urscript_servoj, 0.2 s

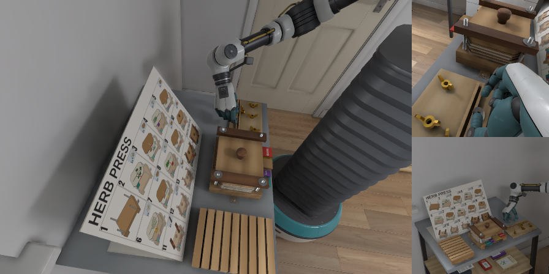R joints 6 42 71 88 -78 -49, 360 -391 37, -27 37 -89, 80 60 0, 16, tips 17 25 107, 17 68 108, 7 44 74, -10 40 66, -22 39 59. Torso joints 460. Base. Camera 841 -142 608, -46 -37 -80, -70 71 8
servoj([0.1114, 0.7399, 1.2348, 1.5325, -1.3586, -0.8482])
rq_move(213)
set_thumb([0.017, 0.025, 0.107])
set_index([0.017, 0.068, 0.108])
set_middle([0.007, 0.044, 0.074])
set_ring([-0.010, 0.040, 0.066])
set_little([-0.022, 0.039, 0.059])
set_torso([0.460])
set_base([0.000, 0.000, 0.0000])

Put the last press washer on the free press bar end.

servoj([0.1194, 0.7345, 1.2147, 1.5238, -1.3613, -0.8640])
rq_move(212)
set_index([0.017, 0.067, 0.108])
set_little([-0.021, 0.039, 0.059])
set_base([0.000, 0.000, -0.0001])
